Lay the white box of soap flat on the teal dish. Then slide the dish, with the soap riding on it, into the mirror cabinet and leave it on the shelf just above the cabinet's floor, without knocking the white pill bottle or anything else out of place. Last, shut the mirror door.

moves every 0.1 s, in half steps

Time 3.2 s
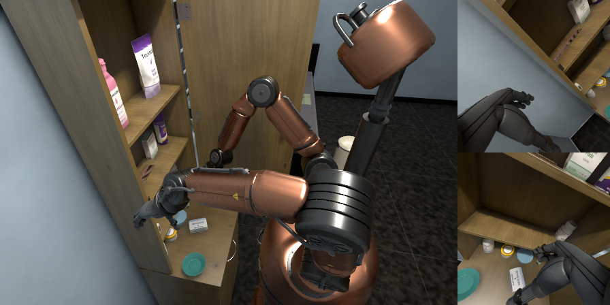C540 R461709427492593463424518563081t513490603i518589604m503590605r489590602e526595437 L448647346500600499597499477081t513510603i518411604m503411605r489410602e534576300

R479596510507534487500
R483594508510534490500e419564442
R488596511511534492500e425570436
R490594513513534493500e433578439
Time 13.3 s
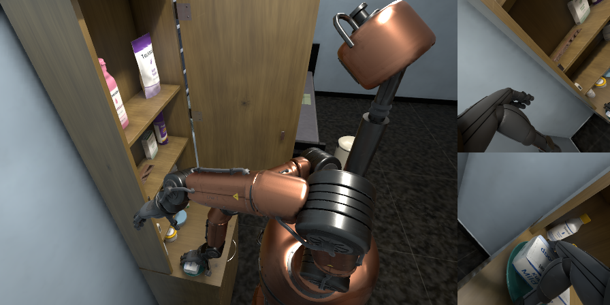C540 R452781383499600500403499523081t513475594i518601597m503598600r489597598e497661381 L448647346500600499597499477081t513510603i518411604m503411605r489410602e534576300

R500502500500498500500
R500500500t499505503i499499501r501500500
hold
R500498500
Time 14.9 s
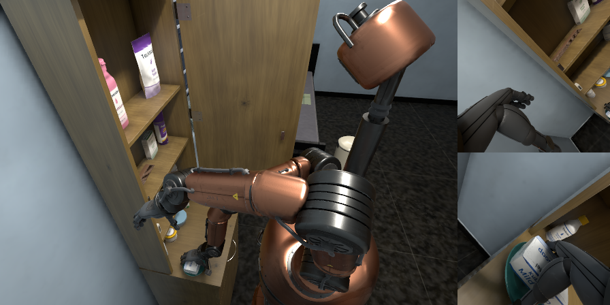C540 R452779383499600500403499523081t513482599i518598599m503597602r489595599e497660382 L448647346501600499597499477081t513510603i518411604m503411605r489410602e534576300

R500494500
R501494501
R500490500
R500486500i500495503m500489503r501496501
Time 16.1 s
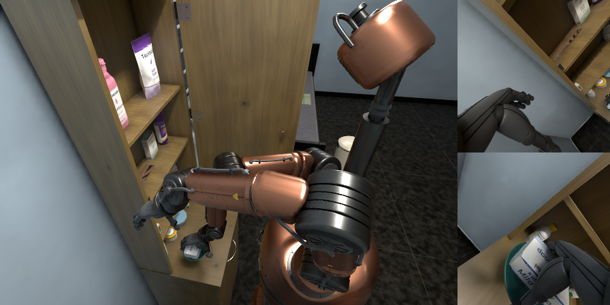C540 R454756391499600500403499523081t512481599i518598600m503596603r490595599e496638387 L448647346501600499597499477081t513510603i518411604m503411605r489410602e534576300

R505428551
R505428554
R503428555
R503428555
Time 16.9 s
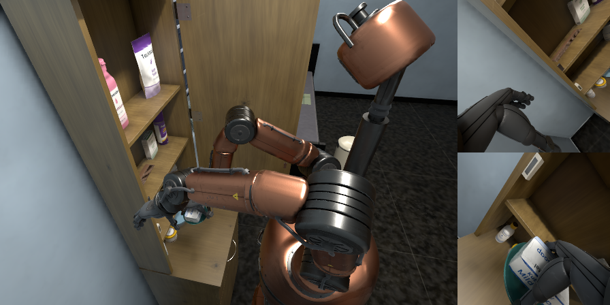C540 R456726415499600501403499523081t513481599i518598600m503596603r490595599e505609409 L448647346501600499597499477081t513510603i518411604m503411605r489410602e534576300

R501460530
R501476516t497511504r501496502
R501488507
hold
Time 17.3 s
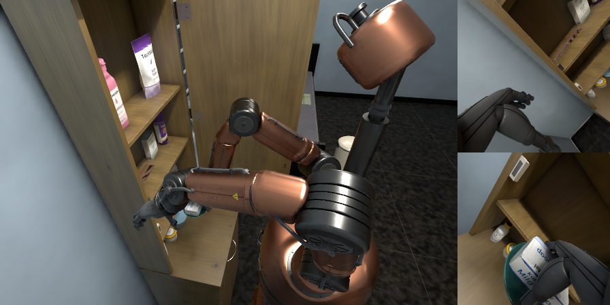C540 R456721418499600501403499522081t512481599i518598600m503596603r490594600e509604412 L448647346501600499597499477081t513510603i518411604m503411605r489410602e534576300

Rr501494502
hold
R494498500
R472498505
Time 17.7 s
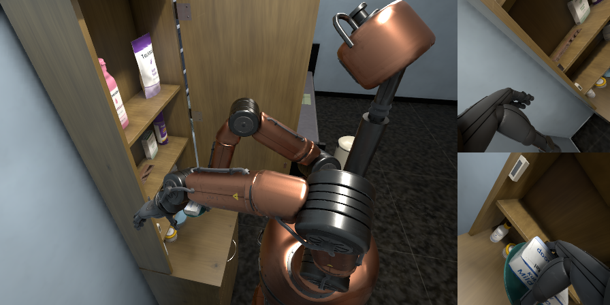C540 R456721418499600501403499523081t512480599i518598600m503596603r490594600e509604412 L448647346501600499597499477081t513510603i518411604m503411605r489410602e534576300

R447500512
R436500517
R435500519
R435500519
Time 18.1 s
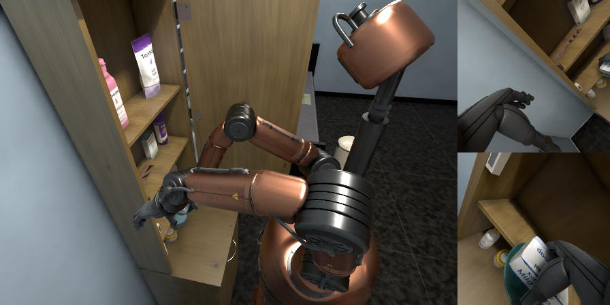C540 R441722422499600500403499522081t512480599i518598600m503596603r490594600e506609413 L447647346501600499597499477081t513510603i518411604m503411605r489410602e534576300

R435498516
R437500516
R445502515500502500500
R453506512
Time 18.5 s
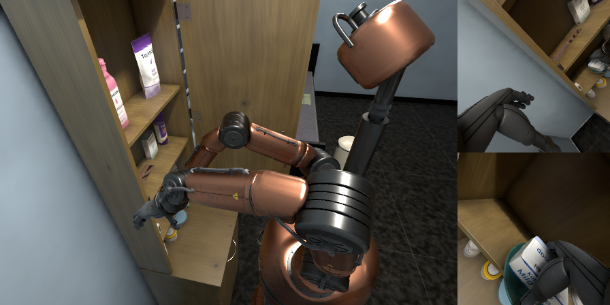C540 R428722425499600500403499523081t512480599i518598600m503596603r490594600e502617413 L447647346501600499597499477081t513510603i518411604m503411605r489410602e534576300

R463510508t499512504r500493502
R480514505
R493514501
R499508499
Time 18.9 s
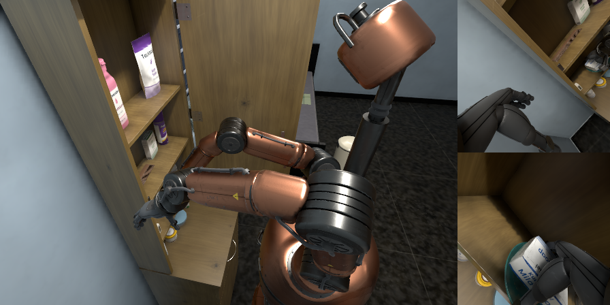C540 R424725426499600500403499523081t513480599i518598600m503596603r489593600e499622413 L448647346500600499597499477081t513510603i518411604m503411605r489410602e534576300

R501506499
R501506499500500500500r502495502
R501506499
hold
R501508499t501510504i500496502m500492502r501495502
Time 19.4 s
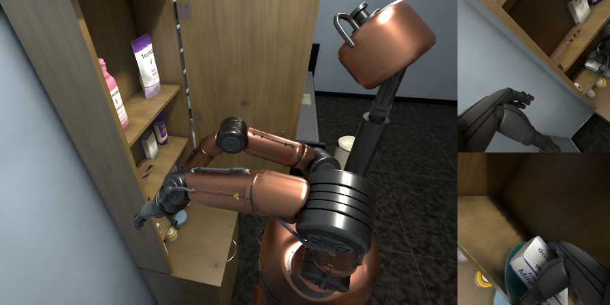C540 R424725426498600500403498523081t513480599i518598600m503596603r489594600e499622413 L448647346500600499597499477081t513510603i518411604m503411605r489410602e534576300

Rt499503502i500499501m500497501r500498501
Rt500499499i500501499m500501499r500501499
Rt499498498i500503498m500503498r500503498
Rt500496497i500504496m500505496r500505496
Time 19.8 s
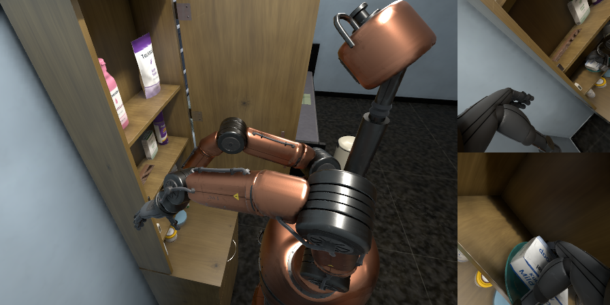C540 R424725426498600500403498523081t513478597i517600598m503598602r489596599e499622413 L448647346500600499597499477081t513510603i518411604m503411605r489410602e534576300

Rt498490491i500513489m500514488r501516487
Rt499490489i500513488r501514489
Ri500509491
Rt501497494i500501499m501502498r500503498
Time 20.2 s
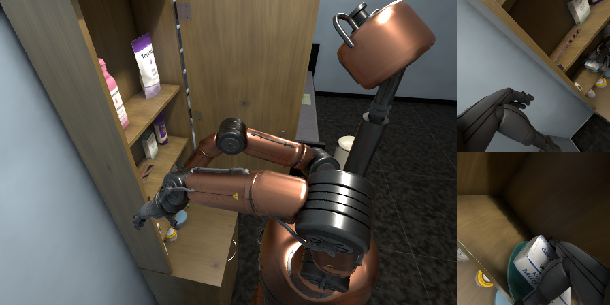C540 R424726426498600500403498523081t512469588i517613587m503611591r490610588e499623413 L448647346501600499597499477081t513510603i518411604m503411605r489410602e534576300

Ri500498502
R500498500500500503500t502498496i500497503
R501490501503500514500t501499500
R503482503507500527500t501499500
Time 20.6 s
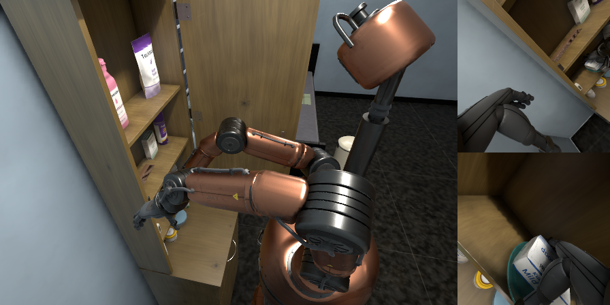C540 R424725426494600501403494523081t513469588i517611589m504611591r490611588e499622414 L447647346501600499597499477081t513510603i518411604m503411605r489410602e534576300

R504480501508500534500t500499500
R506480500508498537500
R507482502508500537500
R508482500506500535500
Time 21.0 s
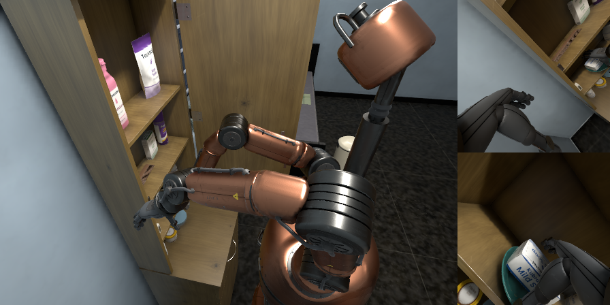C540 R424721427467594508408467522081t513469589i517610589m504611591r490611588e500620416 L448647346501600499597499477081t513510603i518411604m503411605r489410602e534576300

R508482500508500534500e494510494
R509482497509500536500
R511482495508500537500
R511482497506500533500
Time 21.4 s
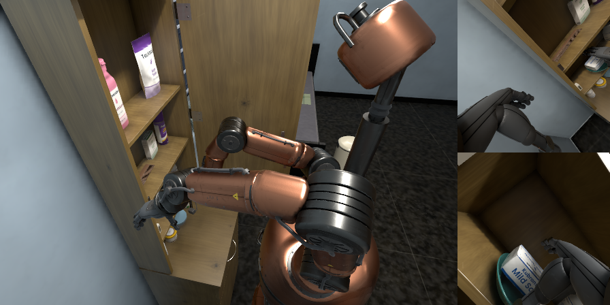C540 R425717427444582513421442519081t513469589i517610589m504611591r490611588e499623415 L448647346500600499597499477081t513510603i518411604m503411605r489410602e534576300

R499488501505500523500
R487494504503500511500
R480498505
R477498505
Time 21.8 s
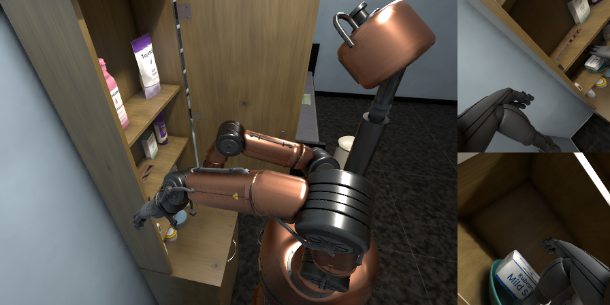C540 R423715428435575515427433518081t513468589i517610589m504611591r490611588e498626415 L448647346501600499597499477081t513510603i518411604m503411605r489410602e534576300

R477500505501500501500
R480500505
R484500504
R489500503t500501500
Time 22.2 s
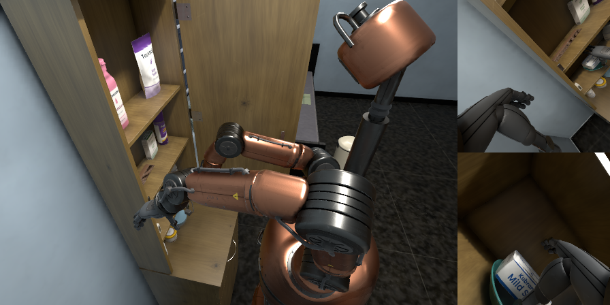C540 R419715429435574516428433517081t513468589i517610589m504611591r490611588e497628415 L448647346500600499597499477081t513510603i518411604m503411605r489410602e534576300

R493500501
R500498500
R514500497
R530498493
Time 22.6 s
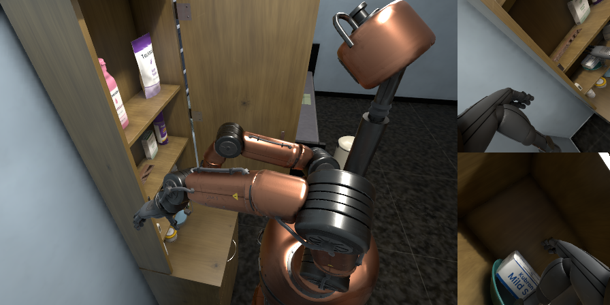C540 R419715429435574516428433517081t513469588i517610589m504611591r490611588e497628415 L447647346501600499597499477081t513510603i518411604m503411605r489410602e534576300

R547490488499500499500
R558486486
R563484484499500499500t500499500
R564482486499500496500
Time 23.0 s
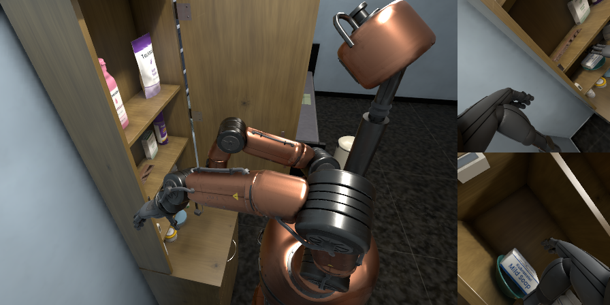C540 R431712426436575515427434518081t513469589i517610589m504611591r490611588e499622415 L448647346501600499597499477081t513510603i518411604m503411605r489410602e534576300

R564482486
R558484486500500497500
R536490491
hold
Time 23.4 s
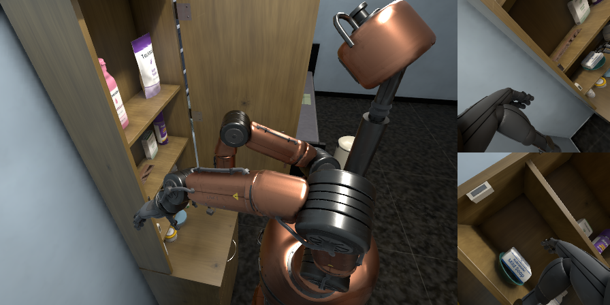C540 R443709423437576515426436518081t513468589i517610589m504611591r490611588e502616414 L448647346500600499597499477081t513510603i518411604m503411605r489410602e534576300

hold
R500500500
E500498
E498481
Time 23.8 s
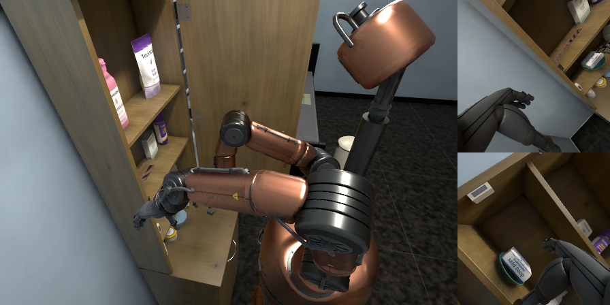C540 R443709423437576515426436518081t513468589i517610589m504611591r490611588e502616414 L448647346501600499597499477081t513510603i518411604m503411605r489410602e534576300

E495454
E492428
E492420
E493436
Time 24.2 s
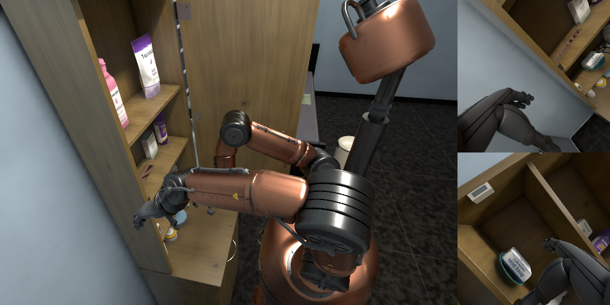C540 R443709423437577515426436518081t513468589i517610589m504611591r490611588e502616414 L448647346501600499597499477081t513510603i518411604m503411605r489410602e534576300

hold
hold
hold
hold
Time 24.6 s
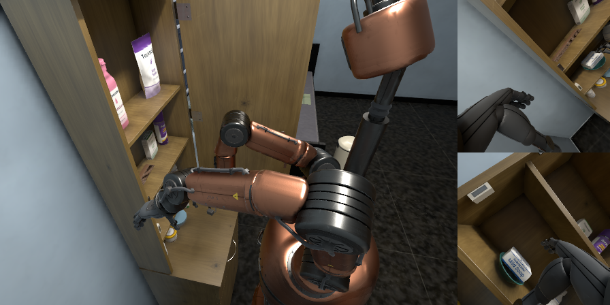C540 R443709423437576515426436518081t513468589i517610589m504611591r490611588e502616414 L448647346501600499597499477081t513510603i518411604m503411605r489410602e534576300

hold
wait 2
R514454505496496493500t500507506i500488509m500488509r500488509
R530410512491494486500t500512509
R541398515490494488500i500488509m500488509r500488509
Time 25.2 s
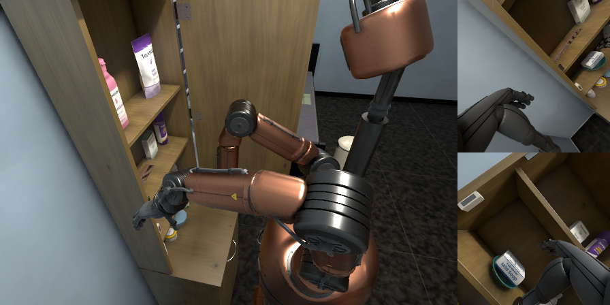C540 R446700424441580511422440518081t513474593i517602596m504602597r490603594e509604417 L447647346501600499597499477081t513510603i518411604m503411605r489410602e534576300

R543402513491494489500t500507505i500489507m500488507r500488507
R541402515491494489500t500504503i500489507m500488506r500488506
R543404513491494492500t500503502i500488505m500488503r500488504
R548406516493492493500t500504503i500488503m500489502r500489501
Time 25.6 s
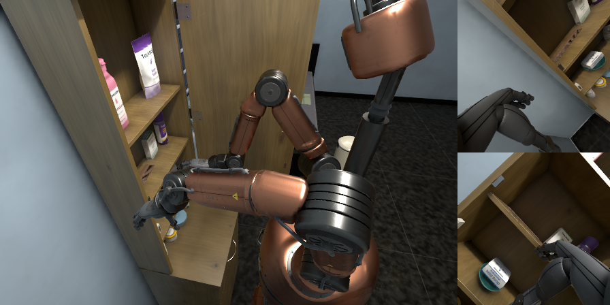C540 R455678427447585503417447519081t513482599i517589604m504588605r490588602e534584425 L447647346501600499597499477081t513510603i518411604m503411605r489410602e534576300

R553406517491492495500t500506503i500491501m500487500r500488500
R556408517493492496500t500508503i500487500m500488500r500488500
R557412516494492497500t500514503i500488500m500488500r500488500
R558416514496492499500i500488500m500488500r500488500
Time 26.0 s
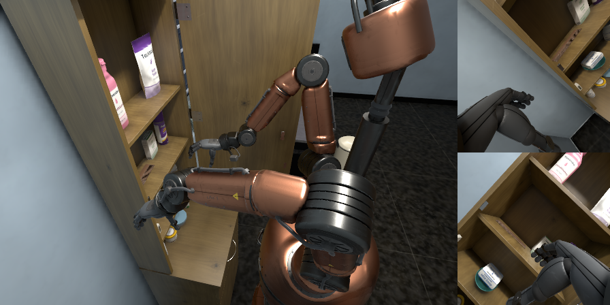C540 R466661430450586496414451516073t513489603i517575605m504575605r490575602e566576434 L448647346501600499597499477081t513510603i518411604m503411605r489410602e534576300

R561418514496492502500t500513501i500488500m500488500r500488500
R565420515496492502500t500514500i500488500m500488500r500488500
R570422517497492500500t500513500i500488500m500488500r500488500
R574424515499492501500t500512500m500493500r500495500
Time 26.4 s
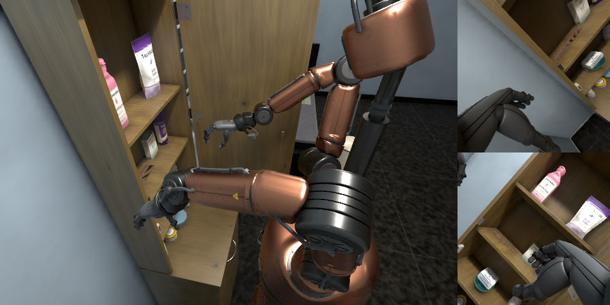C540 R482640433450586489414451512038t513508604i517559605m504558605r490558602e597581438 L448647346501600499597499477081t513510603i518411604m503411605r489410602e534576300

R577426512500494503500t500512500i500495500m500495500r500495500
R578430511500496503500t500512500i500496500m500497500r500497500
R579432509500496503500t500511500r500497500
R581436508502496504500t500502499i500497499m500498499
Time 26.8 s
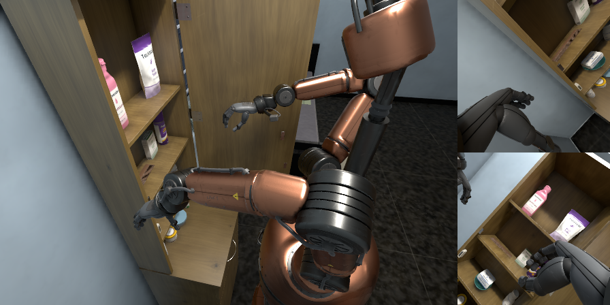C540 R500625436448584487415448508018t513522604i517553605m504553605r490553602e622595437 L448647346501600499597499477081t513510603i518411604m503411605r489410602e534576300

R585438507503498503500t500506498i500495498m500497499
R588440506503500503500t500502500i500499500m500499500
R589442508503500503500t500508499i500497500m500498500e562564470
R592444508503500506500t501512497i500495498m500497499e552562469
